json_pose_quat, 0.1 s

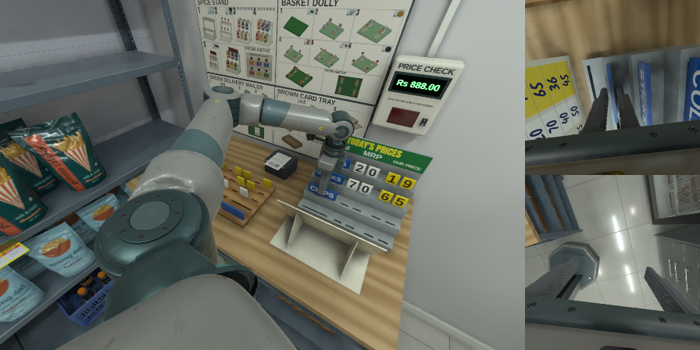R 457 -391 351, 0 0 -100, 0 -100 0, 128. L 581 408 104, 0 0 -100, 91 41 0, 18. Base. Head 57 41. Camera 100 72 641, 41 64 -65, 84 -54 0
{"right": {"position": [0.457, -0.391, 0.351], "rotation": [0.001, -1.000, 0.000, 0.001], "gripper": 0.128}, "left": {"position": [0.581, 0.408, 0.104], "rotation": [0.001, 0.542, 0.840, 0.001], "gripper": 0.018}, "base": [0.000, 0.000, 0.000], "head": [1.000, 0.708]}

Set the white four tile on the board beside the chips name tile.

{"left": {"position": [0.575, 0.421, 0.129], "rotation": [0.002, 0.542, 0.840, 0.002]}}
